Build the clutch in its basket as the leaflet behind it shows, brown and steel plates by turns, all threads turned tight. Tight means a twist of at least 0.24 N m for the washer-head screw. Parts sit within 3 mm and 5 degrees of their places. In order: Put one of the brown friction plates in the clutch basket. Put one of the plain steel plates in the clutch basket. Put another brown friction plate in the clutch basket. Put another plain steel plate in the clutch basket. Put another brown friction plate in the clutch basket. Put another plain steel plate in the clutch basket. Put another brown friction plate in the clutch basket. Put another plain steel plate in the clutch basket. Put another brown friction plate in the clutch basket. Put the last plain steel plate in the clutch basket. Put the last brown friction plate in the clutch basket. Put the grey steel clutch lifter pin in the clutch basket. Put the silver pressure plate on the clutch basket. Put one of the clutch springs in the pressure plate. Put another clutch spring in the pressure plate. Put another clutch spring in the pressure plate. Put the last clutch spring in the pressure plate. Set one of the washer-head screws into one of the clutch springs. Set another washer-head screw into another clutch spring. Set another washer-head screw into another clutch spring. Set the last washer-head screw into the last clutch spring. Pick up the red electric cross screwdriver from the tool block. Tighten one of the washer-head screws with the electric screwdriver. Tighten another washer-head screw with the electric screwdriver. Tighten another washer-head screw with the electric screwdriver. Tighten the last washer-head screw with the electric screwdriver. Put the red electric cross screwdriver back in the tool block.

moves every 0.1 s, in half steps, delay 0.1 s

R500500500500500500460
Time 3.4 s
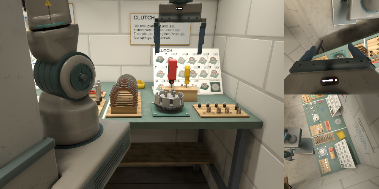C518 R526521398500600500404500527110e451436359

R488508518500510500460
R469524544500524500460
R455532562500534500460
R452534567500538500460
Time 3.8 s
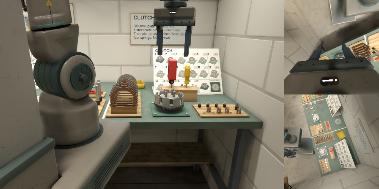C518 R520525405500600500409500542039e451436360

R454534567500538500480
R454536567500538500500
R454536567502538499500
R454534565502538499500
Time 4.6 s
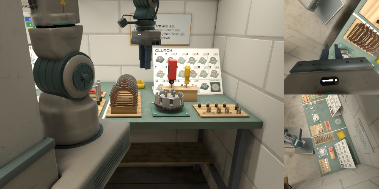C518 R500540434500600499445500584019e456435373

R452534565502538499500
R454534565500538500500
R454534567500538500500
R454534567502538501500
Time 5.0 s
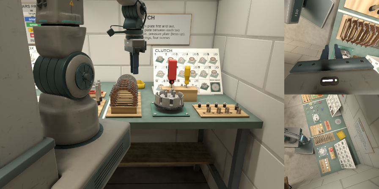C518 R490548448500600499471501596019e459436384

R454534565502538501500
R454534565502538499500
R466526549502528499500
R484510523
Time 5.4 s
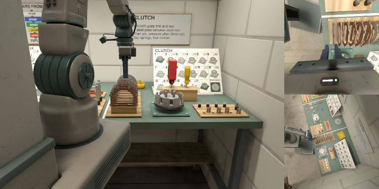C518 R481555461500600500496500600019e460439396

R497500503
hold
hold
R500516500
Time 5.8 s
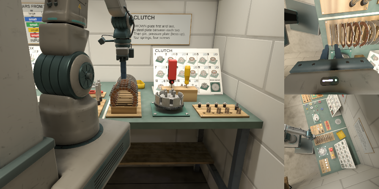C518 R480555461500600500497500600019e460439396

R499540498499500502500
R498558499
R496562499
R495546497
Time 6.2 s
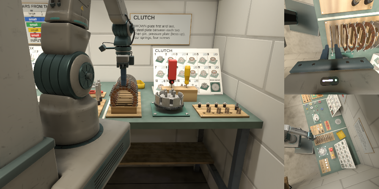C518 R480566461499600500497500600019e463442404

hold
hold
hold
hold
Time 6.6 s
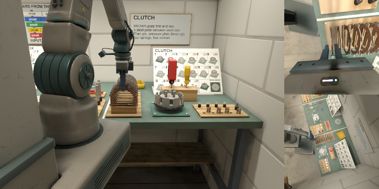C518 R479568460499600500497500600019e463442405

R501500502500498500482
hold
hold
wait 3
R501456498
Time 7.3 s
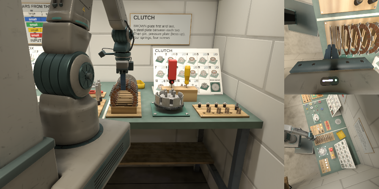C518 R479568461499600500496500600002e463442406

R501410498
R499388496
R502390499501500502500
R511392503507500502500
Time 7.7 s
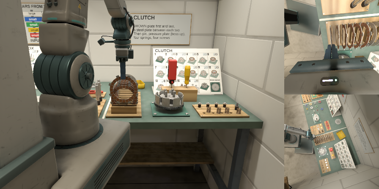C518 R479550460499600500496500600002e459438391

R521400502514498504500
R536426502522494506500
R548456507531492508500
R553484510536492509500
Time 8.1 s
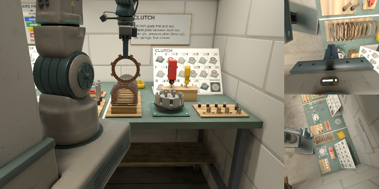C518 R487531462494598516493483598002e457436379

R552500508536492509500
R553512510535492507500
R552520508537492506500
R550528509538492508500
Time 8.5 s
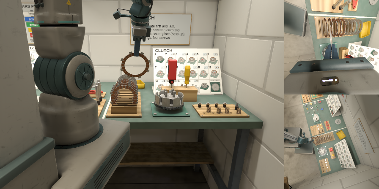C518 R497532464488592538490460591002e459436378

R552534508538490508500
R553540510535490507500
R553544510537492506500
R552546508538492508500
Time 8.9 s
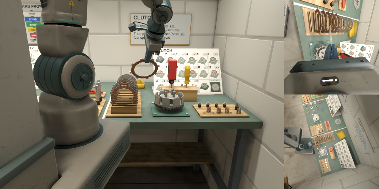C518 R508540465479577560488437577002e469438389

R554544506538492508500
R554544508537490506500
R552544506537492506500
R551546504537492506500
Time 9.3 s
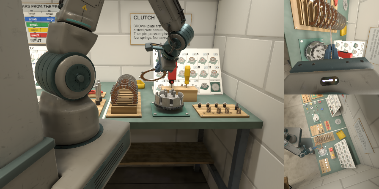C518 R519550467471557577488418556002e489448402

R553544504537492506500
R553544504536492509500
R551546502536492509500
R546550500531492506500
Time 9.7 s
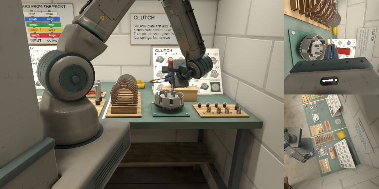C518 R531559467464532587491405531002e512465409

R537550500526494505500
R521530500516496504500
R506510500
hold
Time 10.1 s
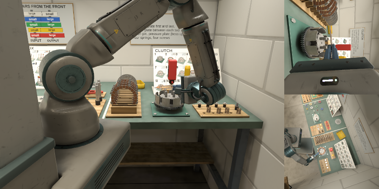C518 R538567467459517590493401515002e523478410

R498500501
R502502501
R502514501
R501530502
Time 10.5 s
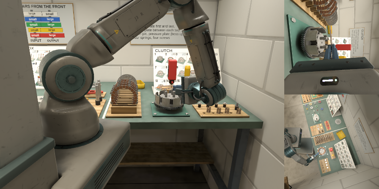C518 R537568468460517590493401516002e523478410

R501538502500502500500
R501536502
R501522502
hold
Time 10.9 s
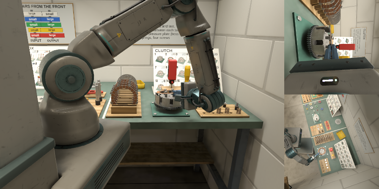C518 R538575468460517590494401515002e526484411

hold
hold
R499500502500500500510
R499500502500500500506
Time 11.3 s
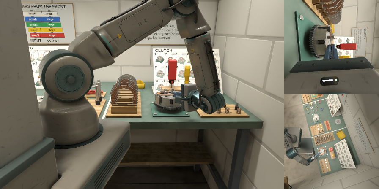C518 R538575468460517590493401516002e526484411

hold
hold
hold
hold
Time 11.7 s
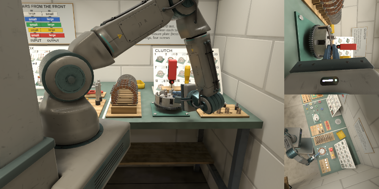C518 R538576468460517590493401516006e526484412

R510496476
R519492457498500499512
R517492464488500493500
R509502479474500489500
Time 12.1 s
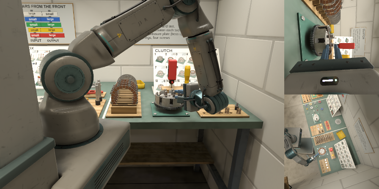C518 R540574463461521590491402519018e526481409

R506498490469500486500
R501496498467500486500
R500496500467500486500
R501496498469500486500
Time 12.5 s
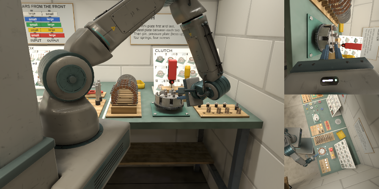C518 R541574461464545582482411541018e516471412

R501496496469500486500
R503496495469500486500
R503494495469500486500
R503494495471500487500
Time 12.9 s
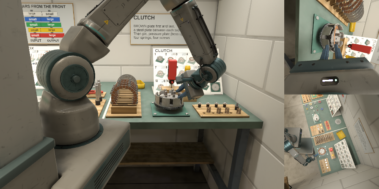C518 R541573460469566569474424560018e506464414

R501496498483500492500
R502500499
hold
R500500500500500500500
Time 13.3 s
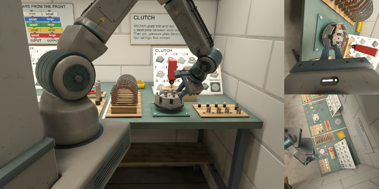C518 R542573460472572564471430565018e503462415

R498500501498500499510
R496506507486500494500
R494510514474500489500
R492512517470500488500
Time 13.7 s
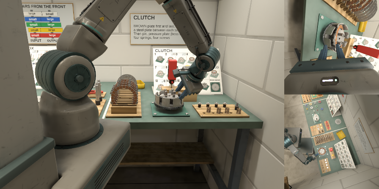C518 R541574461475579556468438572028e498460417

R494516514471500487500e456498537
R496524509478500489500
R497530505483500492500
R502534499488500493500
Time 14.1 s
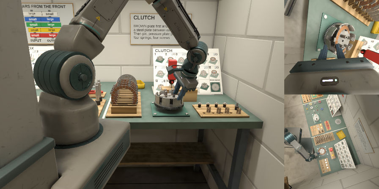C518 R540579463481589542464454581028e492461424

R502532499490500494500
R500520500493500498500
hold
hold
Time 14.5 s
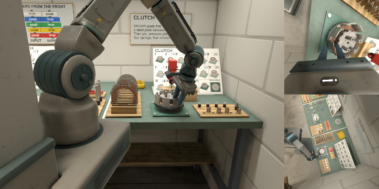C518 R540583463483591537463459583028e492463427

R498500501
hold
hold
R494460502498502499490
R483426507496504499500
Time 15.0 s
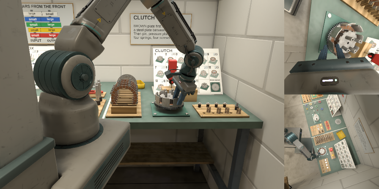C518 R540580464484592537463460584020e490462426

R455430525493508498500
R434462546487512497500
R423476557485514498500
R420476556484514496500e419488514
